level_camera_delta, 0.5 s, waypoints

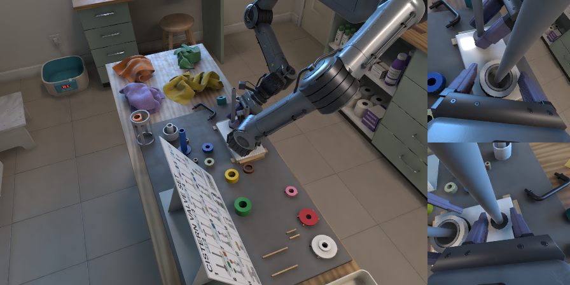R 54 856 918, -70 68 -20, -27 0 96, 47. L 93 854 815, 12 68 72, 99 0 -16, 87. Base. Camera 1697, -2 73 68, 100 2 0

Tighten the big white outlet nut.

R499499497500404500500 L499499501500404500500 B500500500
